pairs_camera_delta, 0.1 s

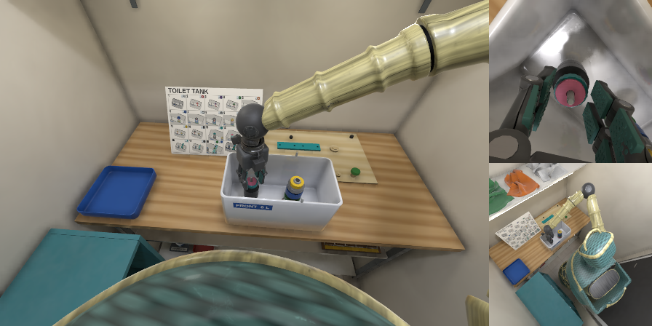R 23 51 667, 1 66 75, 91 -31 27, 46. Base. Camera 702, 0 -66 -75

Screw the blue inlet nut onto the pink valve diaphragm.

position x=+1 y=-14 z=-15 rotation rx=+0.0 ry=-0.3 rz=-0.4 | base forward=+0 left=+0 turn_left=+0.0
